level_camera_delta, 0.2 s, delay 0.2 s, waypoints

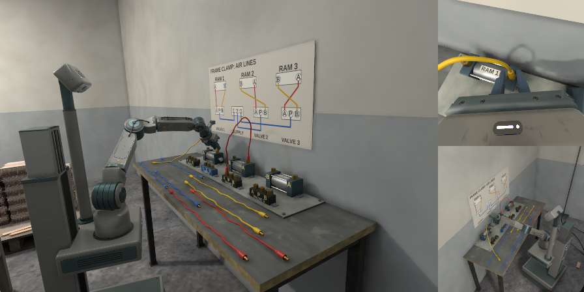R -28 314 1532, 41 73 54, 80 0 -60, 24. Base. Camera 429, -1 20 98, 100 4 0

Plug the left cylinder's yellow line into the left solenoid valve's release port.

R491492487 B500500500
